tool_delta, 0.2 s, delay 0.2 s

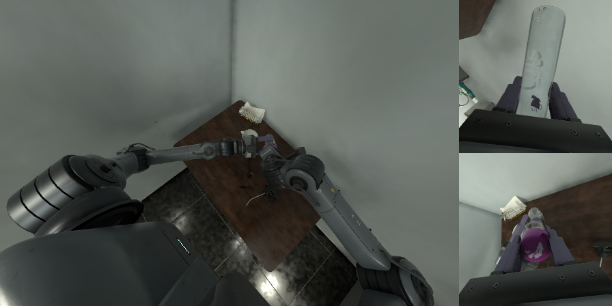R 173 580 237, 19 74 65, 66 39 -64, 47. L 188 643 291, 99 5 11, -5 -66 75, 48. Base. Camera 1697, 0 93 36, 100 0 0

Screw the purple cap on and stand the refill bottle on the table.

R498498501501499597490 L499501501487500496491
